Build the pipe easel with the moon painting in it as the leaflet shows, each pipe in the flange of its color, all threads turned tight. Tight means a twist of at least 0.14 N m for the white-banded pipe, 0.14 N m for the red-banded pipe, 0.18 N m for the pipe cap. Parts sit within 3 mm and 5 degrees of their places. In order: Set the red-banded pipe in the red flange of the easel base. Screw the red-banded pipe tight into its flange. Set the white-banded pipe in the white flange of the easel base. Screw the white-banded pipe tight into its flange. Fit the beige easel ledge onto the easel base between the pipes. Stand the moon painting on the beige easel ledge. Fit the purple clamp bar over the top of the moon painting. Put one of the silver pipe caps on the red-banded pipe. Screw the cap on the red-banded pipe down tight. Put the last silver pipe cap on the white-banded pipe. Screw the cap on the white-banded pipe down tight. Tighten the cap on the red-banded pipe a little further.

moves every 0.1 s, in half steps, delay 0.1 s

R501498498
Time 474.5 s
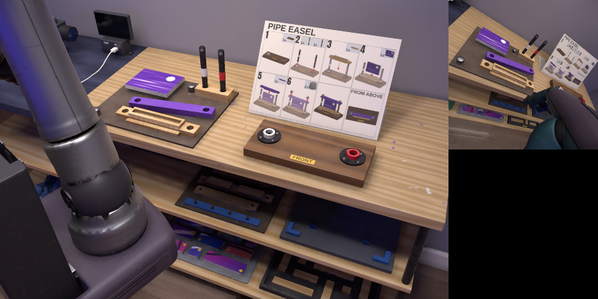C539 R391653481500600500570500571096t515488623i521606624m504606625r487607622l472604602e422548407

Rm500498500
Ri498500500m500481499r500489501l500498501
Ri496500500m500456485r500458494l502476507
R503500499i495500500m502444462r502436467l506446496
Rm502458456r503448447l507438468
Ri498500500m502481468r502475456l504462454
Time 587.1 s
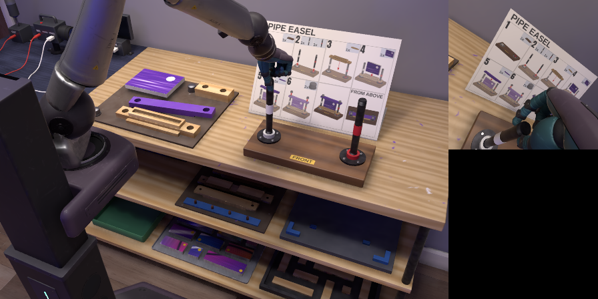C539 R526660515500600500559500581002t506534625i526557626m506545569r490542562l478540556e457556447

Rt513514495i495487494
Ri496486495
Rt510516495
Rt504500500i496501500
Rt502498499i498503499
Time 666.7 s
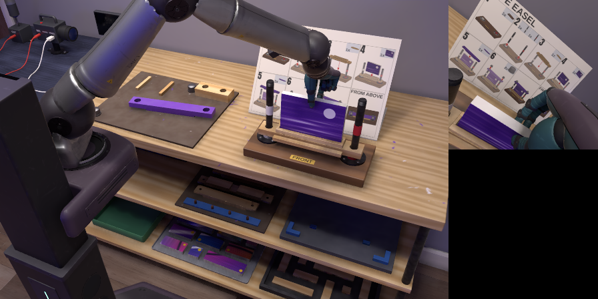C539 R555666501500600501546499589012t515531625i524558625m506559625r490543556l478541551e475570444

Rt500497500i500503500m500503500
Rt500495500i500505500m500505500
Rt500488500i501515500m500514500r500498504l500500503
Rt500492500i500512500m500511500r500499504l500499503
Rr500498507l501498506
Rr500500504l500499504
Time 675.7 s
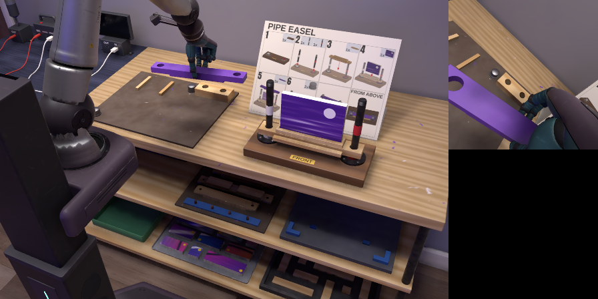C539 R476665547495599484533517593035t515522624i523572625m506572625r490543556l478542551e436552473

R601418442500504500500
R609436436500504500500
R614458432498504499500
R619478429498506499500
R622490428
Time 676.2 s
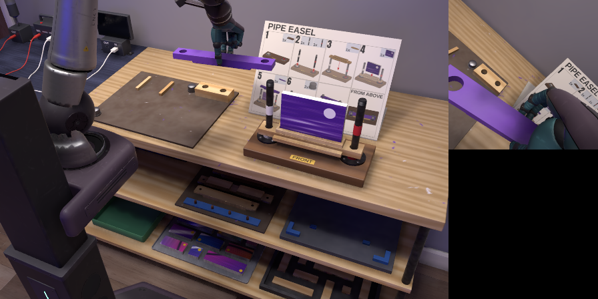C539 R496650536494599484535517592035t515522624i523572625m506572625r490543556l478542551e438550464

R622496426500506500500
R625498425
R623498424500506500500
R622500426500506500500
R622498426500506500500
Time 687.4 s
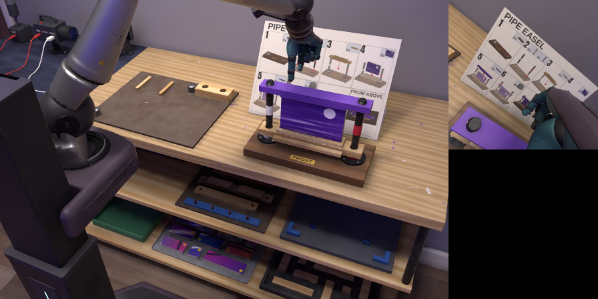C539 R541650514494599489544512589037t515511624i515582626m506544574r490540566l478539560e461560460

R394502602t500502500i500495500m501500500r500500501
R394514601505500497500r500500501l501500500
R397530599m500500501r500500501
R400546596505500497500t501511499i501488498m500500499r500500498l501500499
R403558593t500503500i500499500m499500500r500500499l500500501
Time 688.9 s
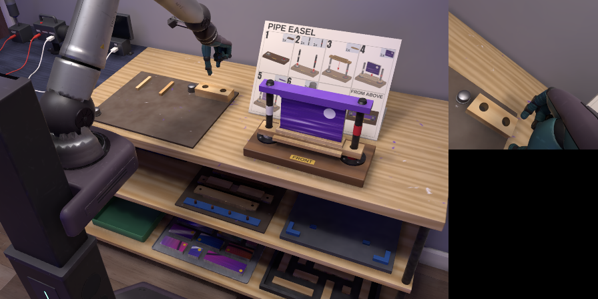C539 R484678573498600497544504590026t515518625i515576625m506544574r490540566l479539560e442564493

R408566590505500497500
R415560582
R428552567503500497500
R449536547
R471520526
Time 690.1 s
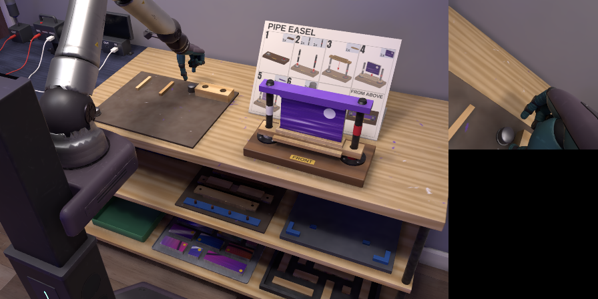C539 R463693594500600500544500590026t515518625i515576625m506544574r490540566l479539560e425578513

hold
hold
R503498497
hold
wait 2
R503506499
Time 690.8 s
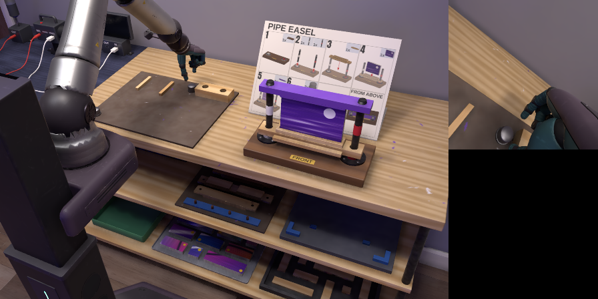C539 R463694594500600500544500590026t515518625i515576625m506544574r490540566l479539560e426578513

R502516501
R502532501502498501500
R503542503
R504548501
R502550501
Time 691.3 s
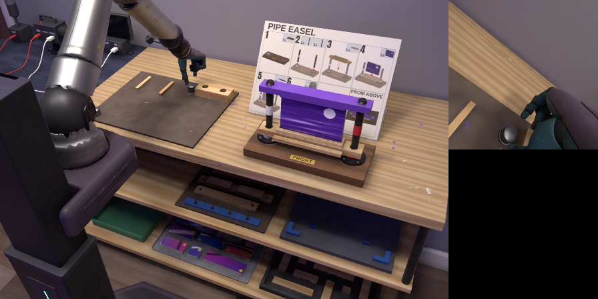C539 R464699594500600500544500590026t515518625i515576625m506544574r490540566l479539560e428581515

R501544498
R501536496
R501522498
hold
hold
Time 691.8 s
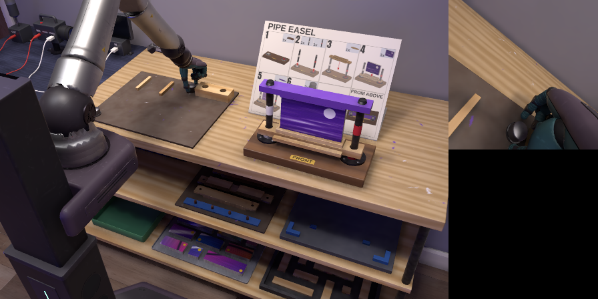C539 R464706595500600500543500590026t515518625i515576625m506544574r490540566l479539560e431586517

hold
hold
Rt500513500i500488500
hold
Rt500513500i500487500
R501498496t500503499i500496499m500500499r500500499l500500499
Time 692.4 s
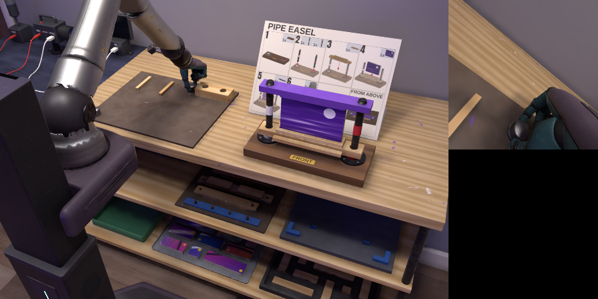C539 R464707595500600500543500590014t515527625i515568626m506544574r490540566l479539560e431586518

Rt501508497i501492497m500500497r500501498l500500498
Rt501512496i502487496r500500497l501500497
Rt501513496m500500497r500500497
Rt501514497m500500497r500500497l501500497
Rm500500497r500500497
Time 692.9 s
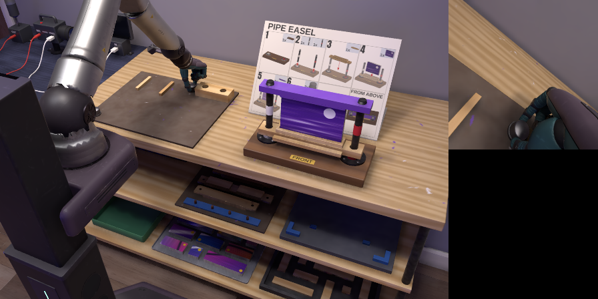C539 R464707595500600500543500590013t515527624i515567625m506544571r490540563l479539557e431586518

Rt501513497m500500497r500500497l500500498
Ri502487496m500500497r500500497l500500498
hold
R501494498m500500497r500501497l500501498
R501476498
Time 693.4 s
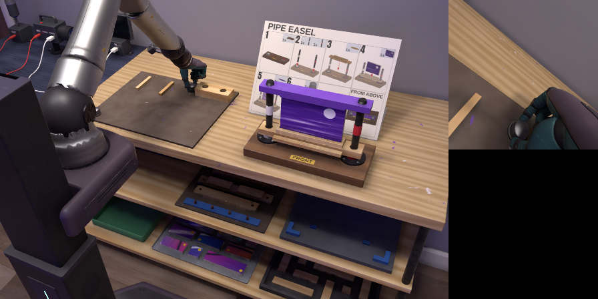C539 R464707595500600500543500590013t515528624i516567625m507544567r491540559l479539554e431586518

R504452495m500500497l500501498
R519424479500502500500
R540410460500506500500m500501498r499501499l500501499
R566410439500508500500
R583420424499510502500
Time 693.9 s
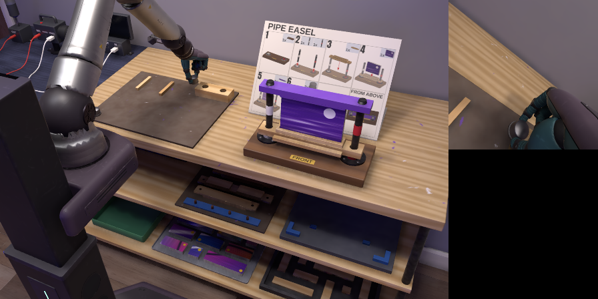C539 R467695591500600500545499589013t515528624i516567625m507544563r490541557l478541552e430580513

R595428415499512502500r500502499l500501499
R598432410500512500500
R596434409500512500500
R596436409500512500500
R596436409500510500500
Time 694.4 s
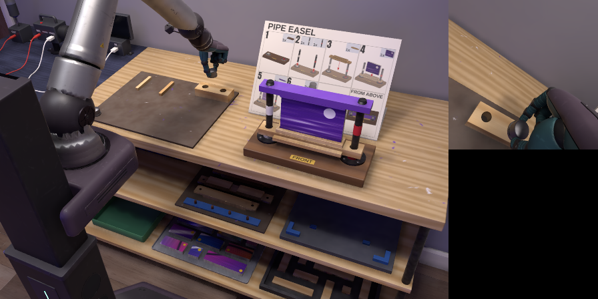C539 R485681575500600501552499586013t515528624i516567625m507545563r490543556l478542551e439568499

R598436410500510500500
R598434410500512500500e528468431
R598434410500512500500e521472435
R596434409500512500500
R596436409500512500500
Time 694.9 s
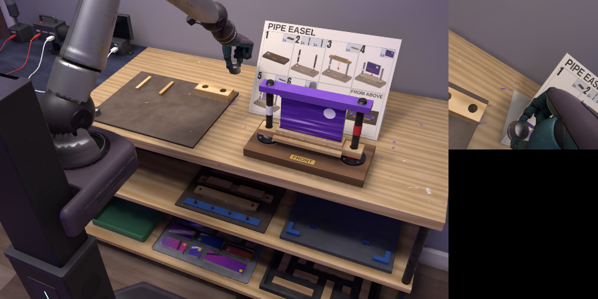C539 R505669558500600501558499581013t515528624i516567625m507545563r490543556l478542551e446560484

R596436409500512500500
R598436410499512502500
R598438410499512502500
R599442408498512499500
R599452406498512499500
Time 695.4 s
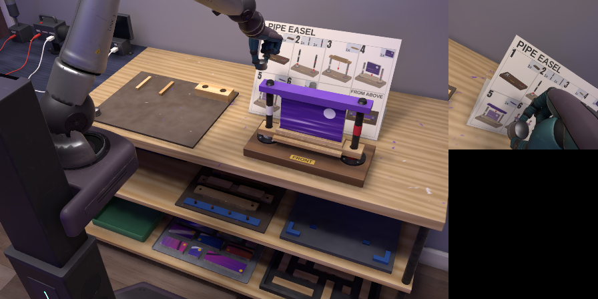C539 R524657540500600501565500576013t515528624i516567625m507545563r490543556l478542551e450557472

R603464403498512499500
R605478401500512500500
R608486400500512500500
R608492400500512500500
R606494399500512500500
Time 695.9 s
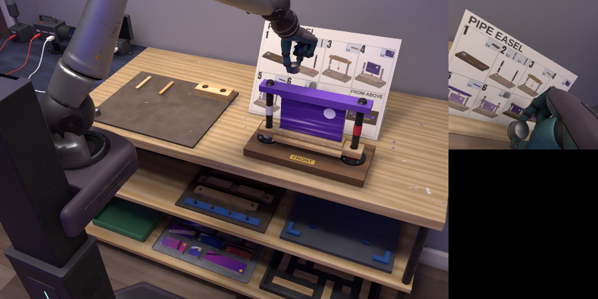C539 R545651521500600500571500571013t515528624i516567625m507545563r490543556l478542551e457558465

R606496399501514498500
R606494399501514498500
R606496399501514498500
R603494403500512500500
R594496410500512500500
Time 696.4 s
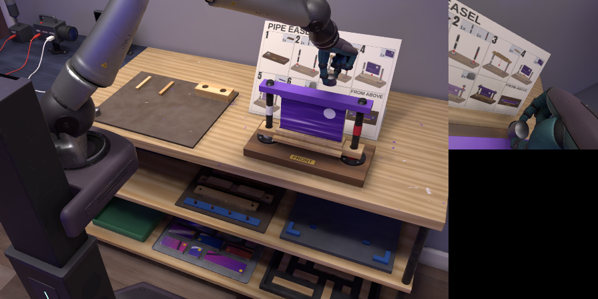C539 R567650501500600500577500564013t515528624i516567625m507545563r490543556l478542551e468565459

R582496421501510498500
R564496439501508498500
R546496454501506498500
R528496471
hold
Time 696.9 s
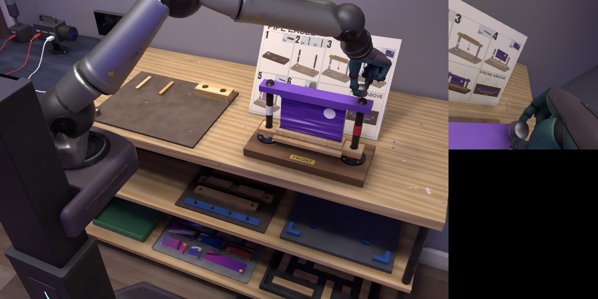C539 R582650488500600500581500559013t515528624i516567625m507545563r490543556l478542551e477573455

hold
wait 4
R494496500
hold
R494496500
hold
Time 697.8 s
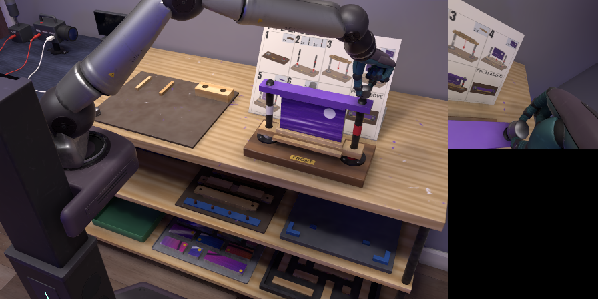C539 R583650487500600500581500559013t515528624i516567625m507545563r490543556l478542551e478574454

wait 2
R496498499
R496502499
R498506499
R498508499
R498508499
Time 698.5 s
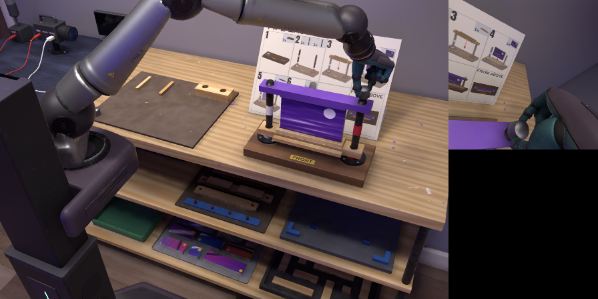C539 R582651487500600500581500559013t515528624i516567625m507545563r490543556l478542551e478574454

R498508499
R498508499
R498508499
R496508499
R496508499
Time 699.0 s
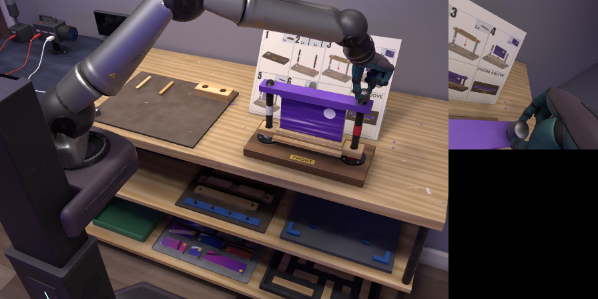C539 R583653487500600500581500559013t515528624i516567625m507545563r490543556l478542551e479575454

R496508499
R498508499
R498510499
R496496499
hold
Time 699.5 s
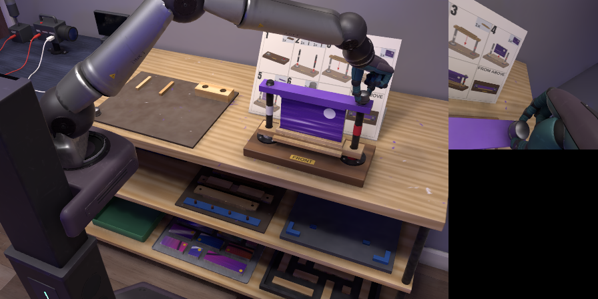C539 R583654487500600500581500559013t515527624i516566625m507545563r490543556l478542551e479575454

Ri501489497
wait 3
R498496499
R497496501
hold
hold
Rt501507498i501494498m500500501r500500501l500500501
Rt500496500i500504500m500500502r500499502
Rt499496500i502505500m500500503l500499502
Rt493498500i507503500m500500503r500499502l501499502
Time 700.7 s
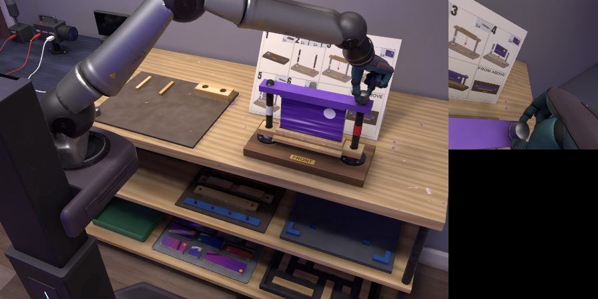C539 R583654487500600500581500559015t515526624i515567625m507545564r490543557l478542551e479575454

Rt487503500i513498500r500500502l501499502
Rt484507500i515493500m500500502r500500502
Rt489509500i511492500r500500502l500500501
Rt498510500i502491499m500500502l500500501
Rt507513499i495488497
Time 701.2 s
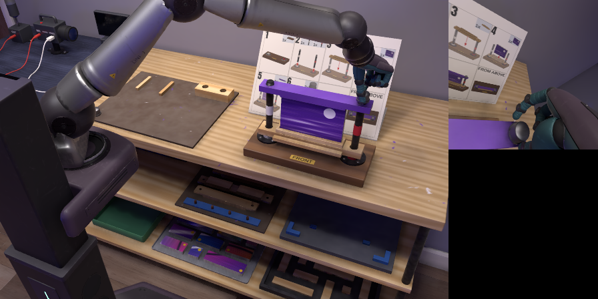C539 R583654488500600500581500559011t498529625i532564625m507545567r490542560l478541554e479575454

Rt511514498i492486496r500500501
Rt513509499i494491497
Ri494491497l500500501
Rt513509499i494492497
Rt513510498i493491496m500500501
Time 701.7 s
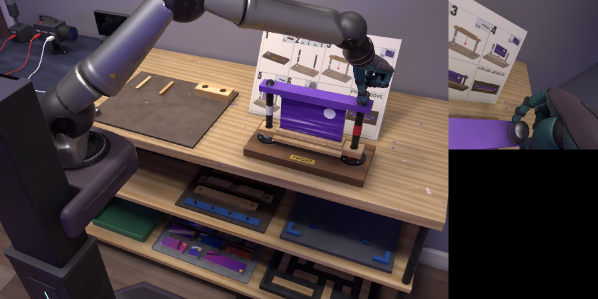C539 R583654487500600500581500559005t501532625i528559625m507545568r490542561l478541555e479575454

Rt513511497i493491496
Rt513512496i493490495
Rt513514496i494490496
Rt512515496
Ri497488497
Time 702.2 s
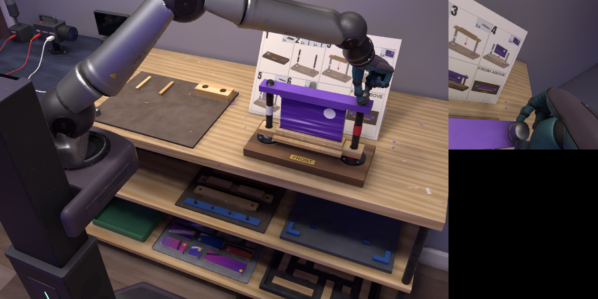C539 R583654487500600500581500559012t509527625i520564625m507545569r490542561l478541555e479575454

Rt503500499i497502500
Rt501497499i498505500r500500501
Rt500496500i500505500
Rt496498500i505503500
Rt489501500i511499500
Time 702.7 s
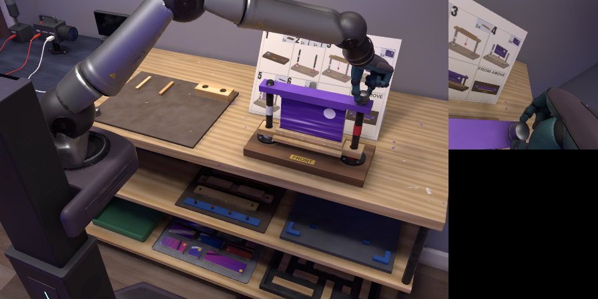C539 R582654488500600500581500559018t514524625i515569625m507545569r490542562l478541555e479575454

Rt485506500i515494500
Rt486508500i513493500
Rt495510500i506492499
Rt504512499i497489498
Rt511514498i493486496
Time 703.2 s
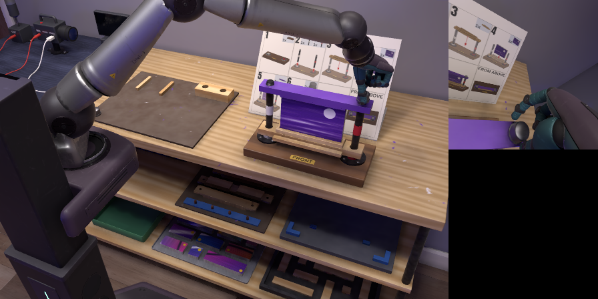C539 R583654487500600500581500559009t497530625i532563625m507545569r490542562l478541555e479575454

Rt513510499i493490497
hold
Rt513509499i494491497
Ri494491496
Rt513511497i493491496
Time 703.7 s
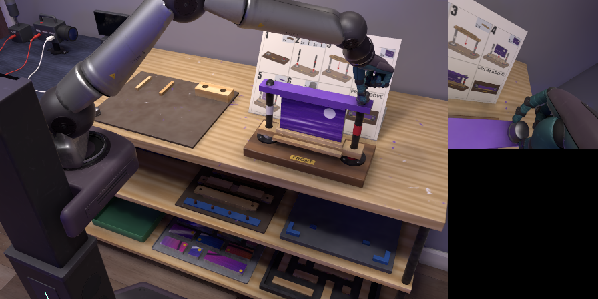C539 R583654487500600500581500559006t502531625i528560625m507545569r490542562l478541555e479575454

R496498499t514512497i493491496
Rt514513496i494490496
Ri495489496
Rt510515496i496488496
Rt504500500i496501500
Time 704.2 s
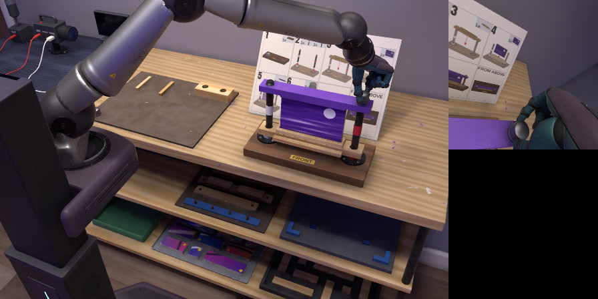C539 R583654487500600500581500559012t511527625i519564625m507545569r490542562l478541555e479575454

Rt503498500i498504500
Rt501496499i499505500
Rt498497499i502504499
Rt491500500i508501500
Rt486504500i514496500
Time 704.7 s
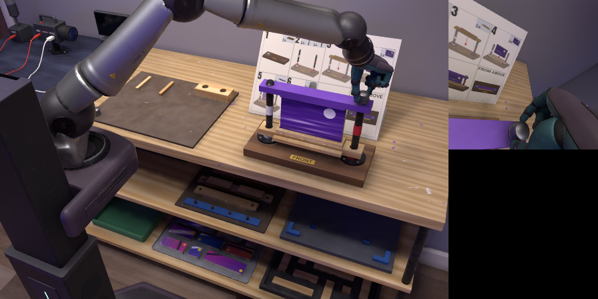C539 R582654487500600500581500559019t514523625i516570625m507545569r490542562l478541555e479575454

Rt485508500i515493500
Rt491509500i509492500
Rt500511500i500490499
Rt509514499i494487497
Rt511514498i492486496
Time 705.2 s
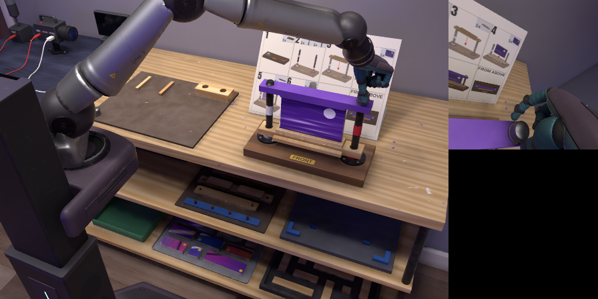C539 R583654487500600500581500559006t498532625i532561625m507545569r490542562l478541555e479575454

Rt513509499i494491497
hold
R498498499t513509498i494491496
Rt513510498i493491496
Rt513511497i492491496
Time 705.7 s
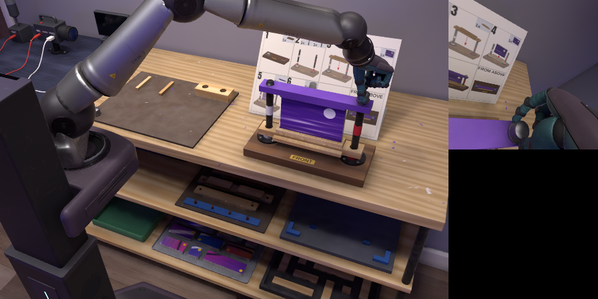C539 R583654487500600500581500559007t502531625i528560625m507545569r490542562l478541555e479575454

Rt514513496
Rt513514496i495489496
Ri496488495
Rt509516496
Rt502499499i497503499
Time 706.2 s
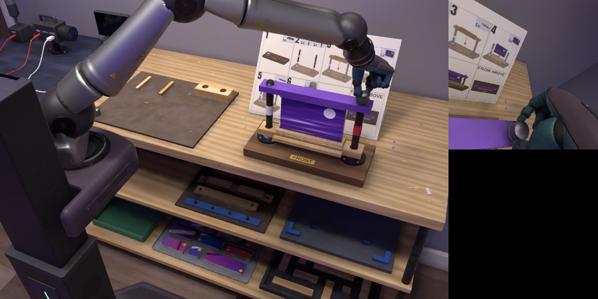C539 R583654487500600500581500559013t513527625i518565625m507545569r490542562l478541555e479575454

Rt501496499i499505500
Rt499496499i500505500
Rt494498500i505503500
Rt488502500i512498500
Rt484507500i515494500
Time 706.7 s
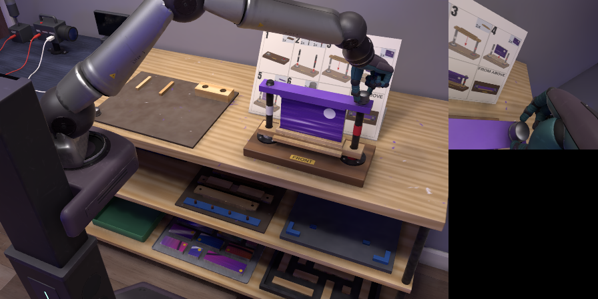C539 R583654488500600500581500559019t513523624i516570625m507545569r490542562l478541555e479575454

Rt488509500i512492500
Rt496510500i504491499
Rt506513500i496488498
Rt511514499i492486497
Rt513509499i494490497
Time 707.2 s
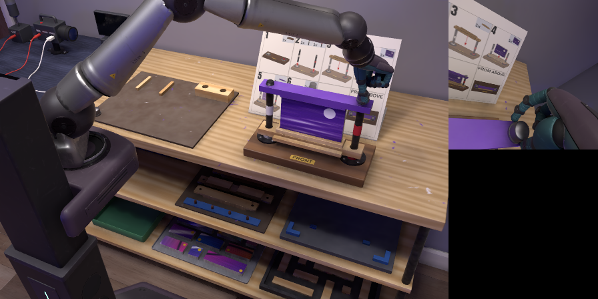C539 R583654487500600500581500559004t499533625i530559624m507545569r490542562l478541555e479575454

Ri494491497
Rt513509498i494491496
Rt513510498i494491496
Rt513511497i493491495
Rt513512497
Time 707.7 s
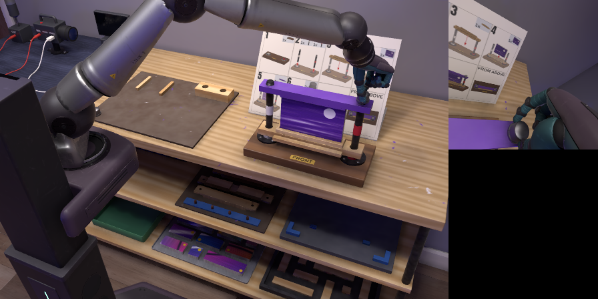C539 R583654487500600500581500559008t503530625i526561625m507545569r490542562l478541555e479575454

Rt514513496i494489496
Ri495488496
Rt511515496
Rt503500500i496502500
Rt502497499i499504500
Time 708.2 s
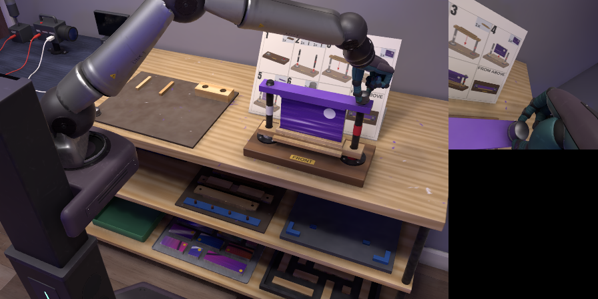C539 R583654487500600500581500559013t513526625i516565625m507545569r490542562l478541555e479575454

Rt501496499i500505500
Rt497498500i503503500
Rt490501500i509500500
Rt484505500i514495500
Rt485508500i514493500
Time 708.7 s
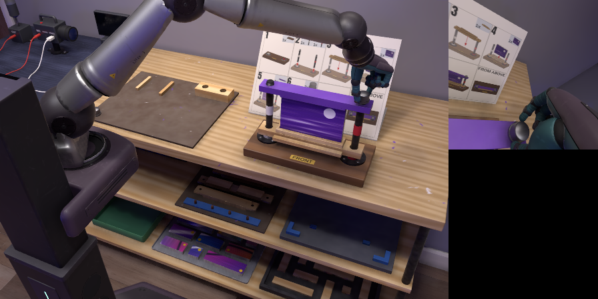C539 R583654488500600500581500559019t511523625i519570625m507545569r490542562l478541555e479575454

Rt493509500i508492500
Rt503512499i499490498
Rt510514499i493487497
Rt511514499i492487496
Rt512509500i494491497
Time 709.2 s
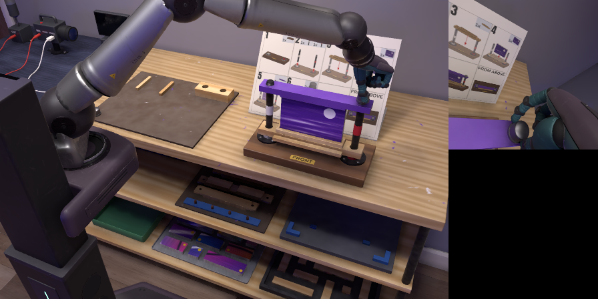C539 R583654487500600500581500559003t499533625i530559624m507545569r490542562l478541555e479575454

Rt513509499
Rt514509498i494491496
Rt514510497i494491495
Rt514511496i493490495
Rt513513496i493490495
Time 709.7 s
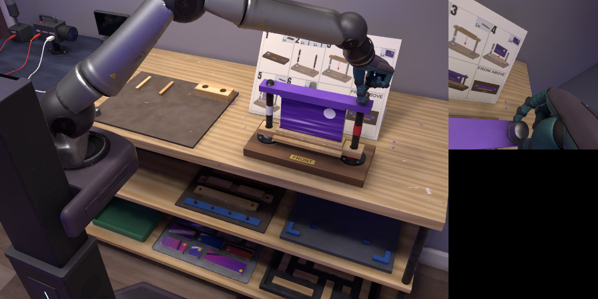C539 R583654487500600500581500559008t504530625i526562625m507545569r490542562l478541555e479575454

Rt513514496i494489496
Ri495488496
Rt510516496
Rt504499499i498503500
Rt502496499i500505500
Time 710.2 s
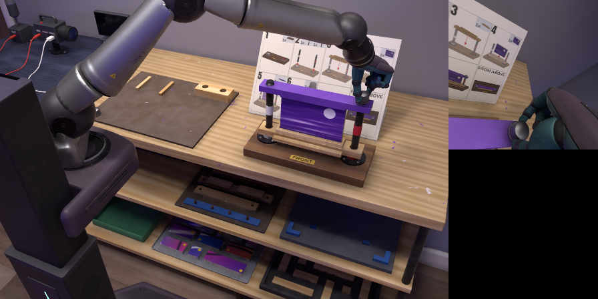C539 R583654487500600500581500559013t513526625i515565625m507545569r490542562l478541555e479575454

Rt499496499i502505500
Rt493499500i507502500
Rt486503500i512497500
Rt484508500i515493500
Rt489509500i510492500
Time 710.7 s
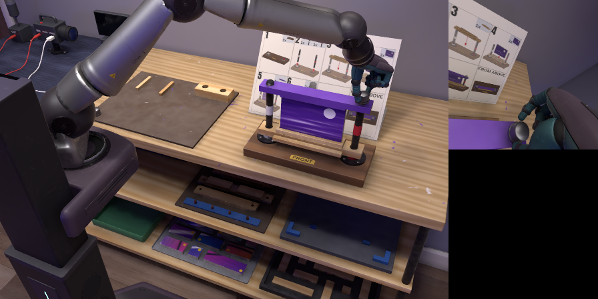C539 R583654488500600500581500559019t508523624i522569625m507545569r490542562l478541555e479575454

Rt498510500i502491499
Rt507513499i495488497
Rt511514499i492486496
Rt512509500i494491497
Rt513508499
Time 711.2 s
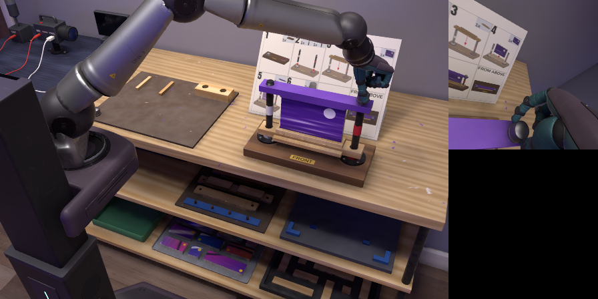C539 R583654487500600500581500559003t499533624i529559624m507545569r490542562l478541555e479575454

Ri494491497
Rt513510498i494491496
Rt513511497i493491496
R496498499t514512496i494490495
Rt513513496i494489496
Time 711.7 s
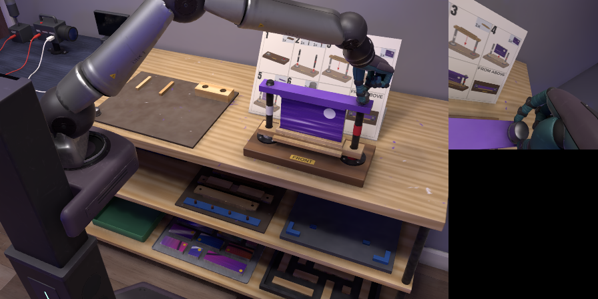C539 R583654487500600500581500559009t505529625i524562625m507545569r490542562l478541555e479575454

Rt512515496i495488496
hold
Rt504500500i498502500
Rt502497500i499505500
Rt500496500i500505500
